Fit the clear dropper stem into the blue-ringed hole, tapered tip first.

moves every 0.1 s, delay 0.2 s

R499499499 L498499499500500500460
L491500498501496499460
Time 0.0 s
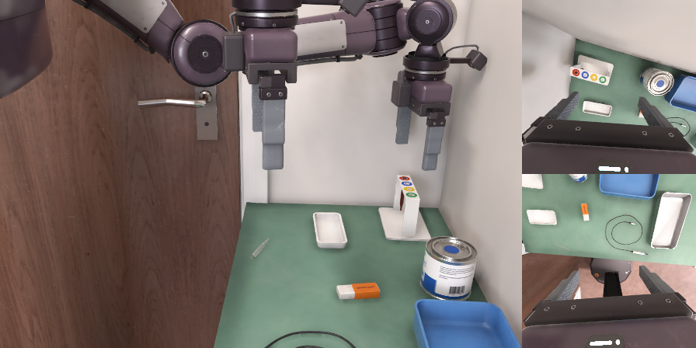C524 R506548386500600500509500400110e485427330 L569576450500600500509500400110e482532442

L480502495502491499460
L468506492503487498500
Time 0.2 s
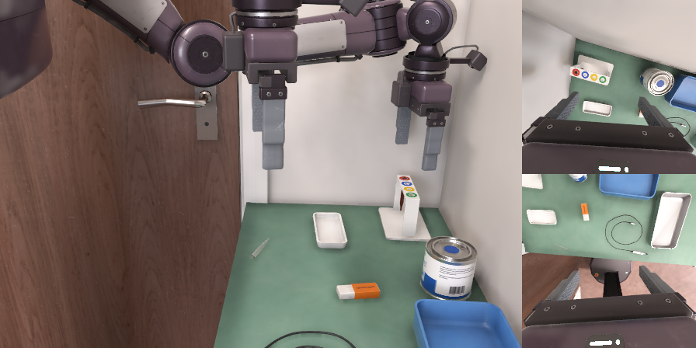C524 R507548386500600500509500400110e485427330 L568576450500600501512501401110e481533441

L459509490504484498460
L454511489504483498460
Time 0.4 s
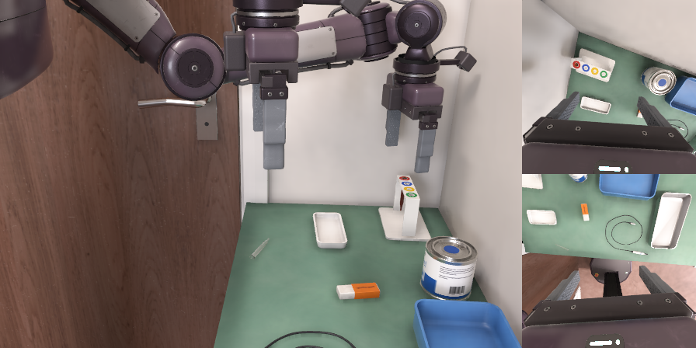C524 R507548386500600500509500400110e485427330 L562578449502600503521502402093e475540438

L453512489503484498460
L454514489502485498460
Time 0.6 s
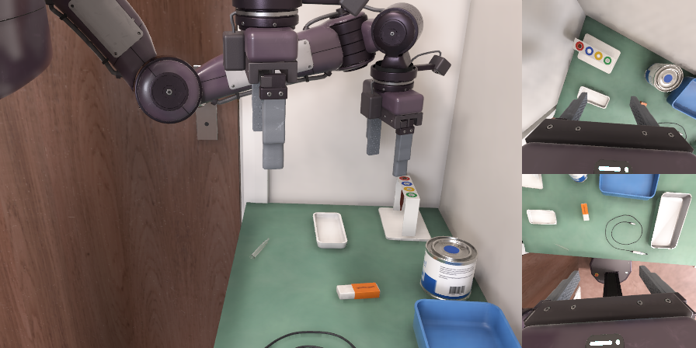C524 R506548386500600500509500400110e485427330 L549581446504600507537505407070e465547436

L455516490503485498460
L456517490503486498465
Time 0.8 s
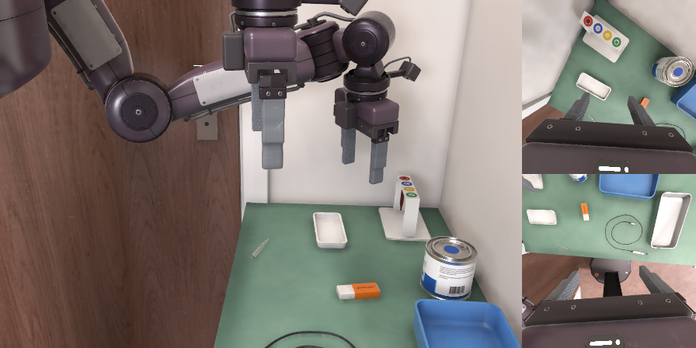C524 R506548386500600500509500400110e485427330 L542583444504600508545505411063e454552434

L456517490502486497500
L456518490502485497500e454508507
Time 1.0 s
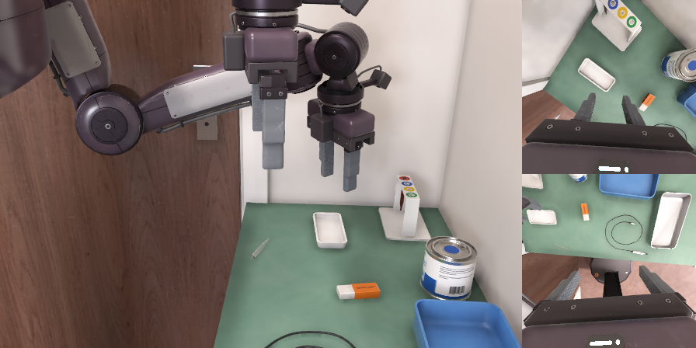C524 R506548386500600500509500400110e485428330 L532587442505599511554507416034e444556435

L456519491503485497500e455505513
L457521491503484496500
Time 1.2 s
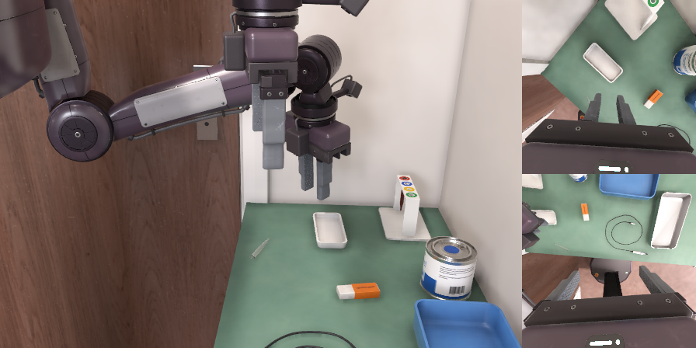C524 R506548386500600500509500400110e485428331 L523591440507599513564506423028e433558436

L459524491502482495500
L466523492502482495500
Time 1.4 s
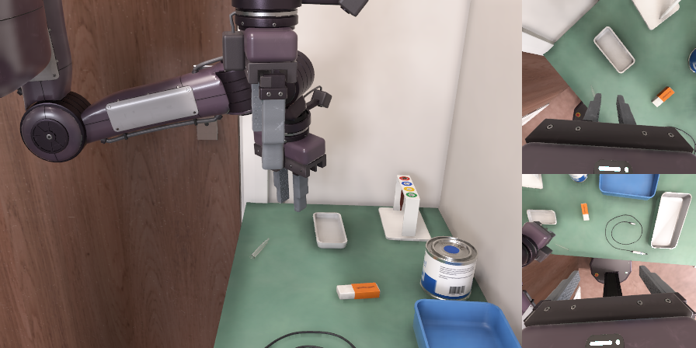C524 R506548386500600500509500400110e485428330 L513596438508598517573506432028e423558442

L475521495502483495500
L485517497502486496500
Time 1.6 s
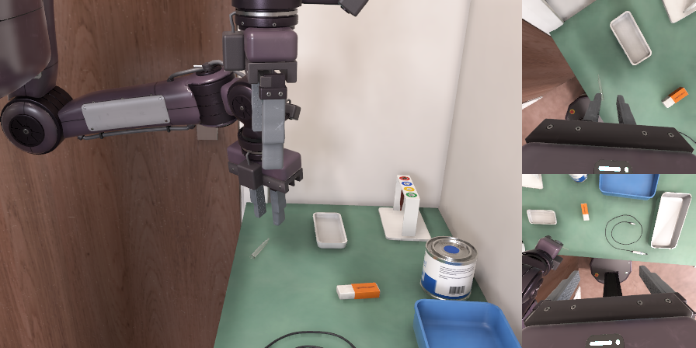C524 R506548386500600500509500400110e485428330 L504602436510597521584503445028e415557450

L493511498501490497500
L497505499500494498500
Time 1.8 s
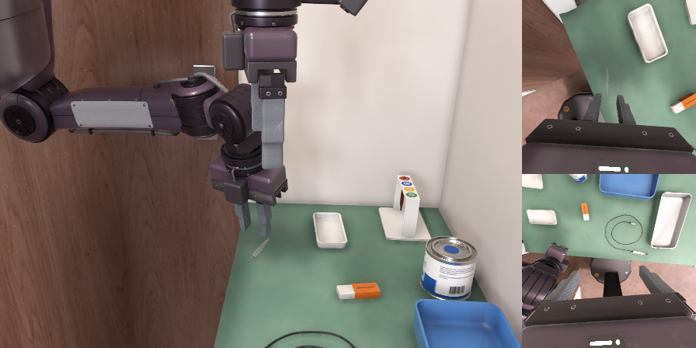C524 R506548386500600500509500400110e485428331 L502606436511597523589501454028e413555457

L499502499
hold
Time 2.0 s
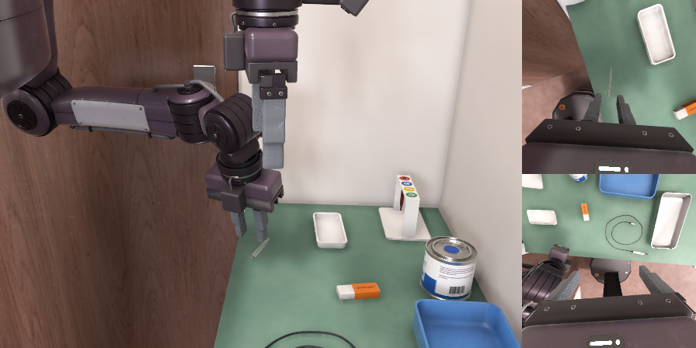C524 R507548386500600500509500400110e485428331 L501606436511597523590500457028e413554459

L499500499500500500500
hold
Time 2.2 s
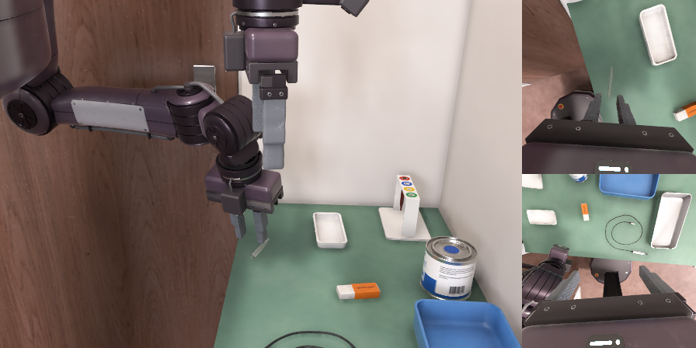C524 R506548386500600500509500400110e485428331 L501607436511597523590500457028e413554459

R499500499
hold
hold
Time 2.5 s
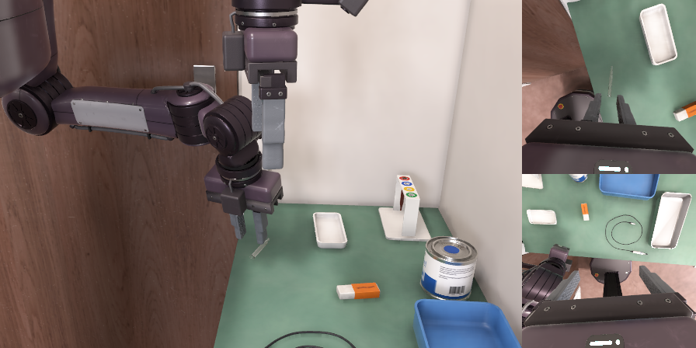C524 R506548386500600500509500400110e485428331 L501607436511597523590500457028e413554459

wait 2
L499499499
L498498499
hold
L499499499
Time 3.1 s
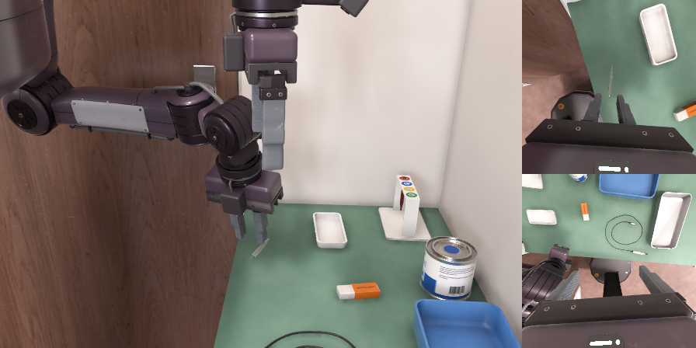C524 R506548386500600500509500400110e485428331 L501607436511597523590500457028e413554459

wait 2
L500505499
L501511499
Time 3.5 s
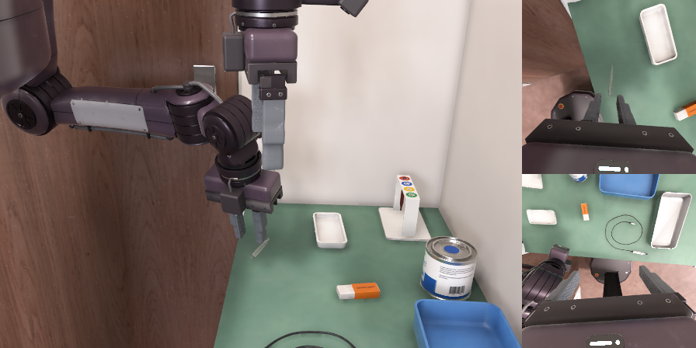C524 R506548386500600500509500400110e485428331 L501607436511597523590500457028e413554459

L501514500
L500514499
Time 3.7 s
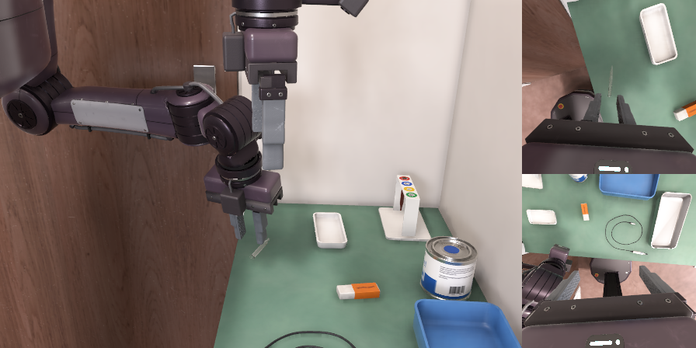C524 R506548386500600500509500400110e485428331 L501609436511597523590500457028e414554459

L499513499
L499510500
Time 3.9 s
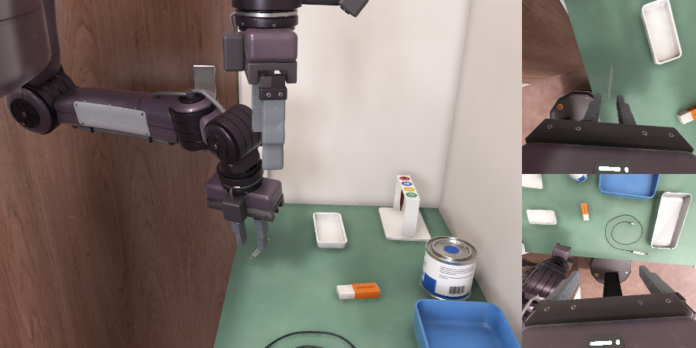C524 R506548386500600500509500400110e485428331 L502612435511597523590500457028e415554461

L499506499
L499503499
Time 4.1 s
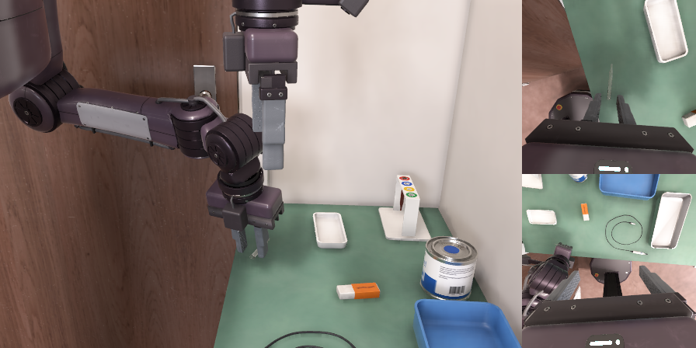C524 R506548386500600500509500400110e485428331 L502615436511597523590500457028e415554462

L500501499
hold
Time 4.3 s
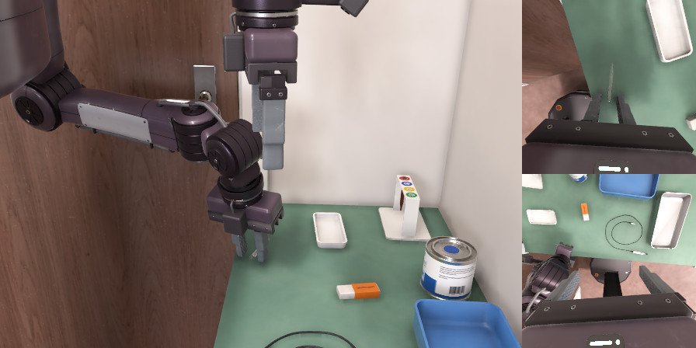C524 R506548386500600500509500400110e485428331 L502616436511597523590500457028e415554462

hold
L499499499500500499495
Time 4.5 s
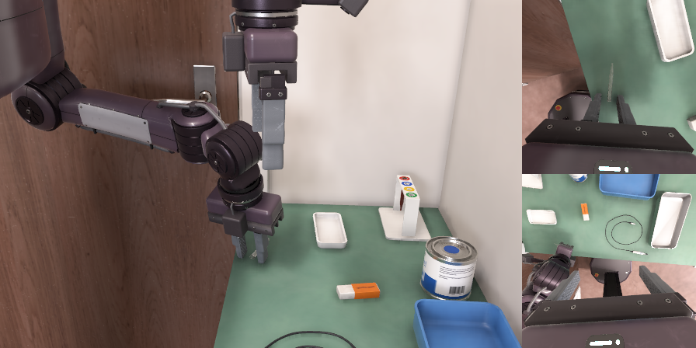C524 R506548386500600500509500400110e485428331 L502616436511597523590500457028e416554462

hold
hold
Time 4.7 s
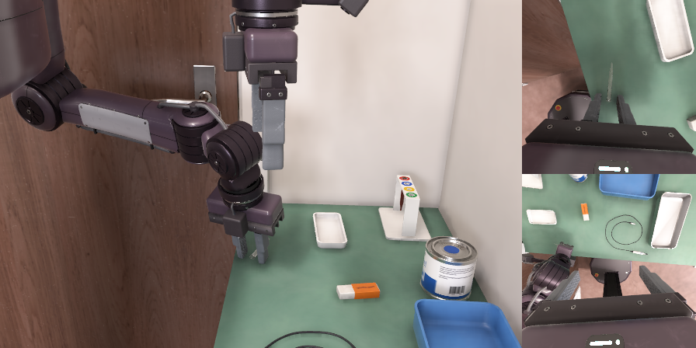C524 R506548386500600500509500400110e485428331 L502616436511597523590500457028e416553462

hold
hold
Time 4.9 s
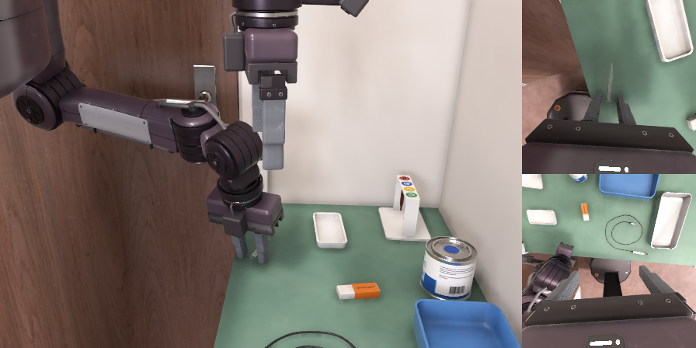C524 R506548386500600500509500400110e485428331 L502616435511597523590499457028e415553463

L499499499500500500495
hold
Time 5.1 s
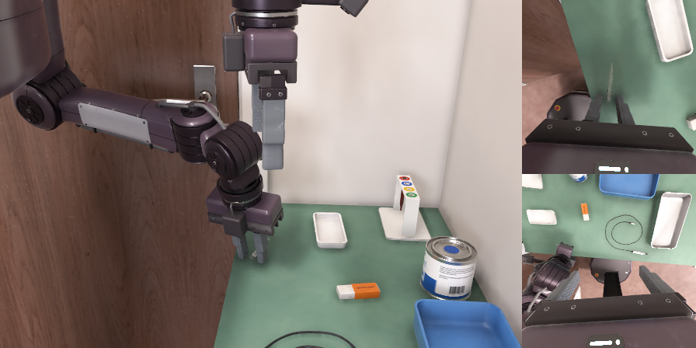C524 R506548386500600500509500400110e485428331 L502616435511597523590499457023e415553463

L499499499500500500495
hold
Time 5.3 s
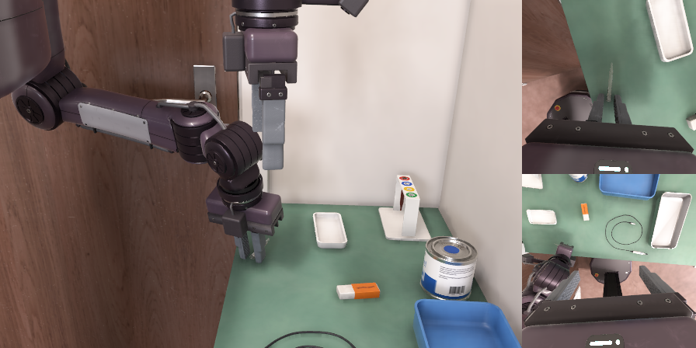C524 R506548386500600500509500400110e485428331 L502616435511597523590500457018e415553462

L499499500501500500496
hold
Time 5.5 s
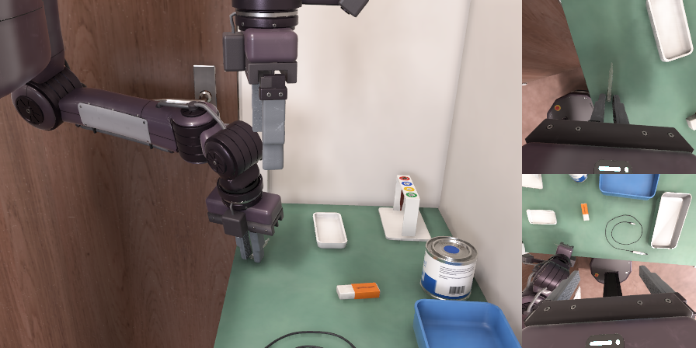C524 R506548386500600500509500400110e485428331 L502616435511597523590500457013e415553462

L500500499500500500497
hold
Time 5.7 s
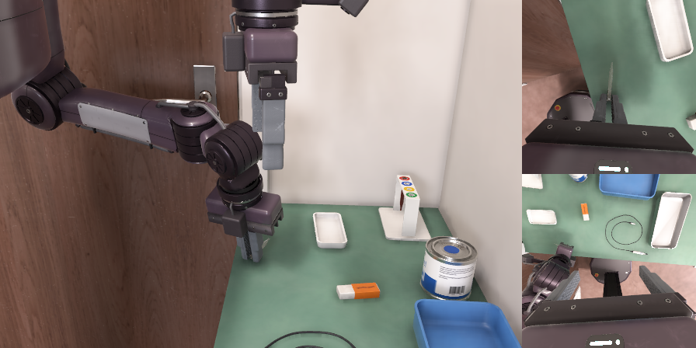C524 R506548386500600500509500400110e485428331 L502616436511597524590500457009e416553463

hold
hold
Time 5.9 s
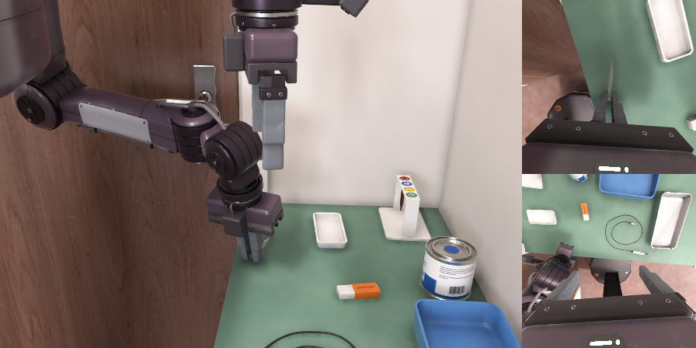C524 R506548386500600500509500400110e485428331 L502616435511597523590500457008e416553462

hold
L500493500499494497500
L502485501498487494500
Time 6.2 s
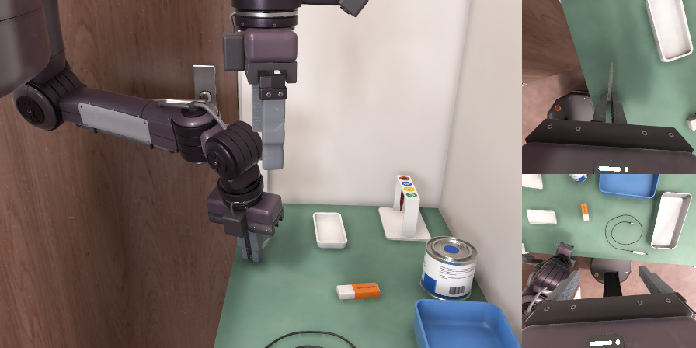C524 R506548386500600500509500400110e485428331 L502616435511597523591499458008e416553462

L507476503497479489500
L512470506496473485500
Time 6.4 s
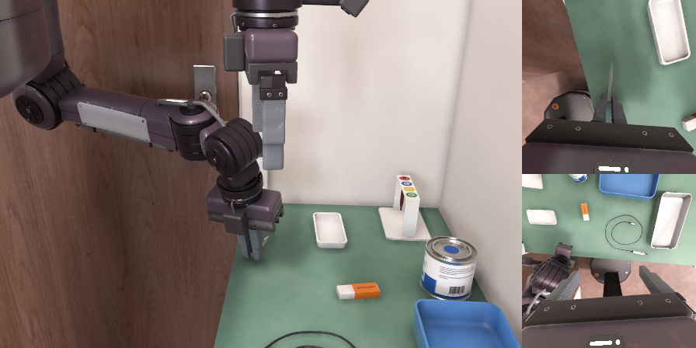C524 R507548386500600500509500400110e485428331 L502613436513596523594495466009e415553463

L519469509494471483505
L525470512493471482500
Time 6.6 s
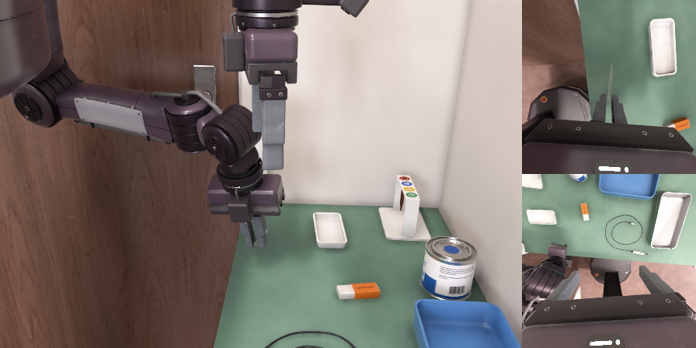C524 R506548386500600500509500400110e485428331 L505606437519595523598484486009e414552466

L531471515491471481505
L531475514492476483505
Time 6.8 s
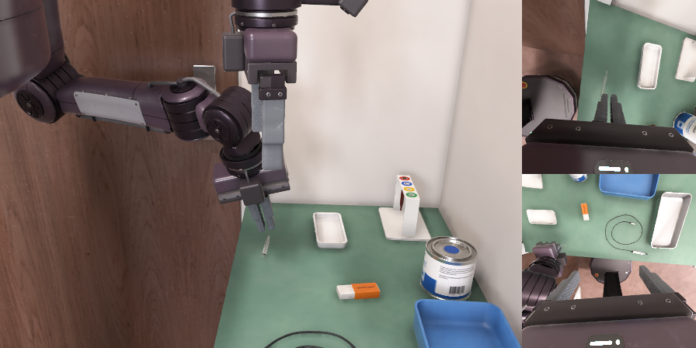C524 R506548386500600500509500400110e485428331 L511600440527594523595471509002e415551468

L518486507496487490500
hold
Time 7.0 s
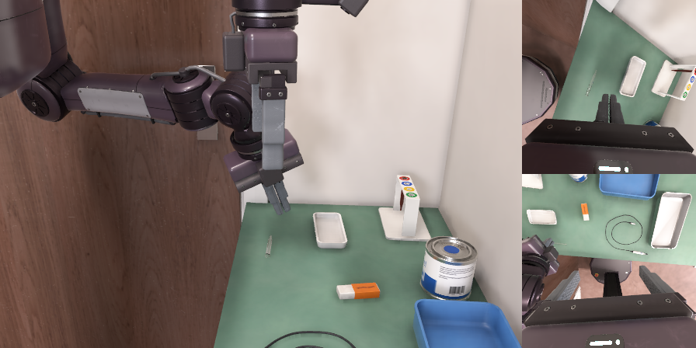C524 R507548386500600500509500400110e485428331 L519594444536591523585459532002e416551468

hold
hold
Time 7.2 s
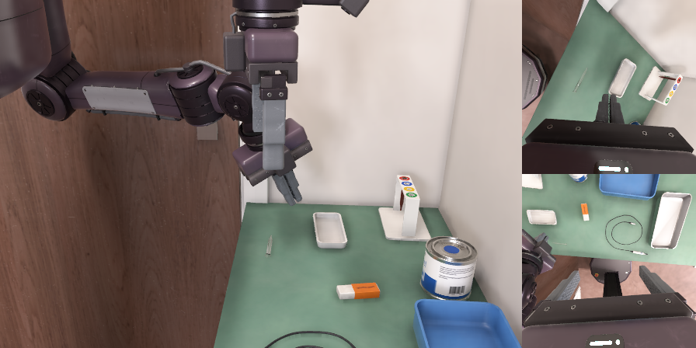C524 R506548386500600500509500400110e485428331 L519594444536590523585458533000e417551469

L494503496503505506528
L487508492505512513500
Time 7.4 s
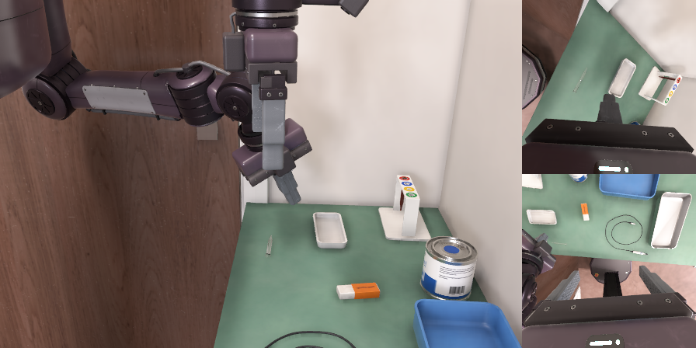C524 R506548386500600500509500400110e485428331 L519594444536590523585458532000e417551469

L481516487506518519500
L477523484506520523500
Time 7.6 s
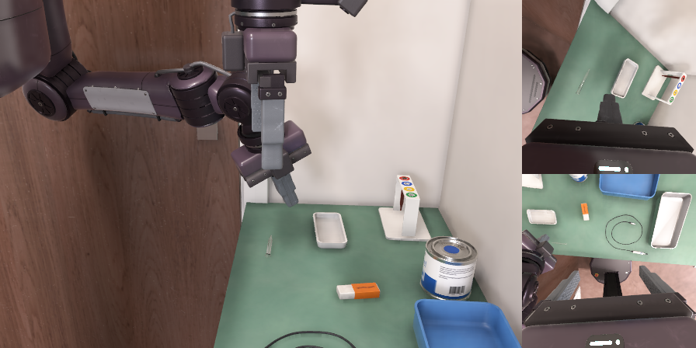C524 R506548386500600500509500400110e485428331 L517595442530592524591465523000e418552467

L481522486505518521500
L486518491503515516500
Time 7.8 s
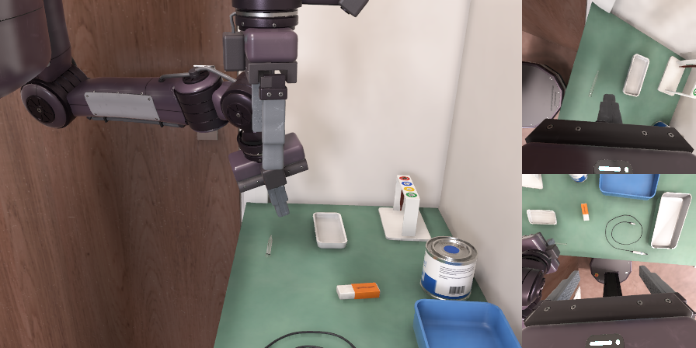C524 R506548386500600500509500400110e485428331 L512601439517595524598480507005e419554462

L492512496501510511500
L496507499500506507500
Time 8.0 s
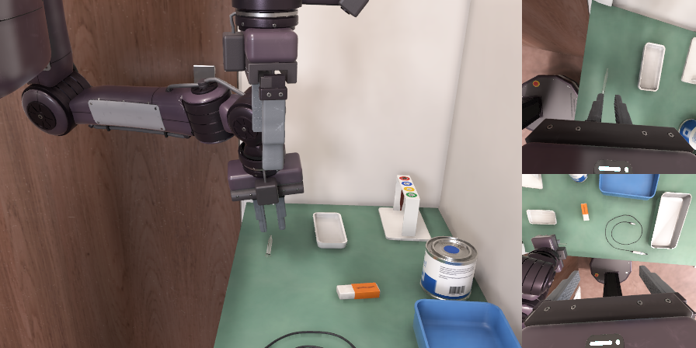C524 R506548386500600500509500400110e485428331 L509605437508596526600493495028e421555458

L498503499500503503500
hold
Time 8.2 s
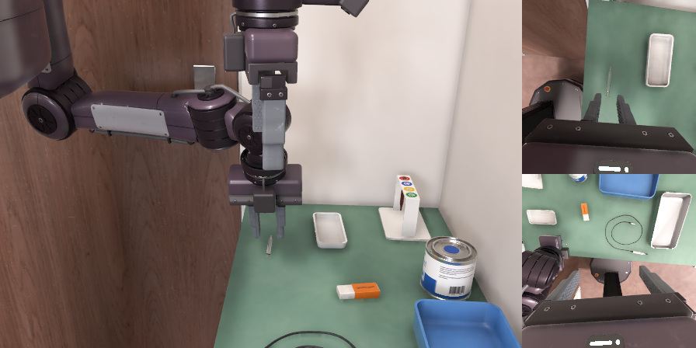C524 R506548386500600500509500400110e485428331 L508607437504597525600499490028e422556456

hold
L499499500500500500500
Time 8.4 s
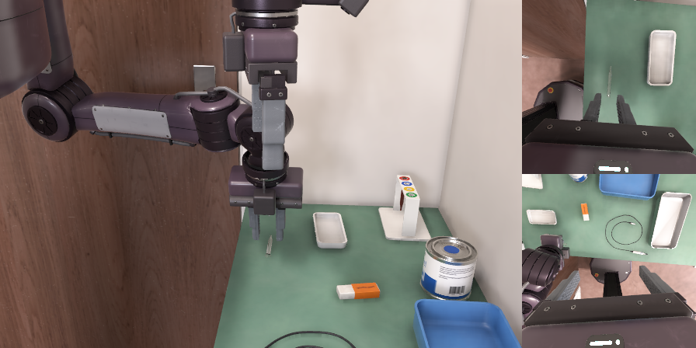C524 R506548386500600500509500400110e485428331 L508607437503597525599500489028e422556456

hold
hold
hold
